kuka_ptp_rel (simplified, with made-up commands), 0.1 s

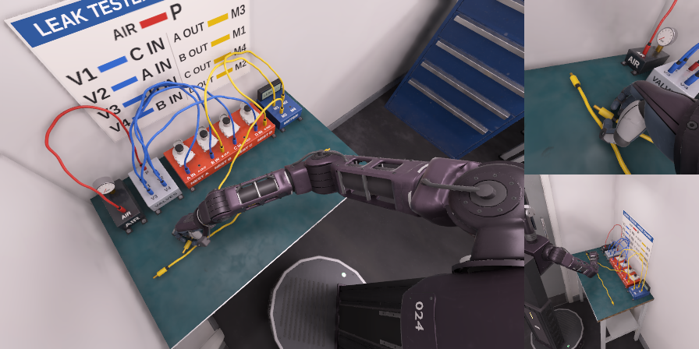R joints 32 30 -48 75 39 -43 48, 558 -111 809, -4 42 -91, 99 -11 -9, 10, tips 15 23 91, 15 55 92, 5 36 62, -9 34 55, -18 33 50. Torso joints 748. Base. Camera 353 -13 1525, 5 -45 -89, -98 -19 4

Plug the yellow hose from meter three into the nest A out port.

PTP_REL {A1 -0.01, A2 -0.13, A3 -0.04, A4 -0.34, A5 0.05, A6 0.22, A7 -0.16}
GRIP(10.4)
